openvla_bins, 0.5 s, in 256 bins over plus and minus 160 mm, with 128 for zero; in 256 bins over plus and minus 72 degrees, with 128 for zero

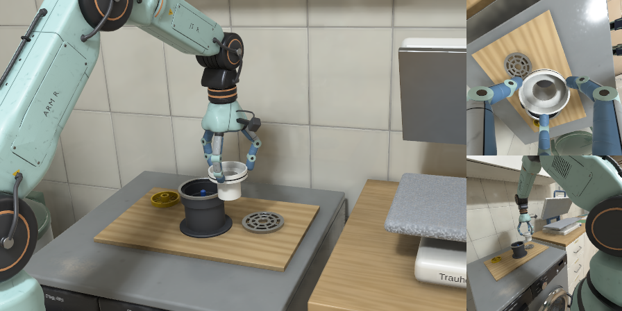R -12 26 1296, 6 93 37, -97 14 -19, 78, tips 0 -47 146, 41 23 146, -40 23 146. Base. Camera 681, -7 -93 -37

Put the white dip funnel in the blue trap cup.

84 109 172 128 128 128 113 128 128 128 128 128 128 128 128 128 128 128 128
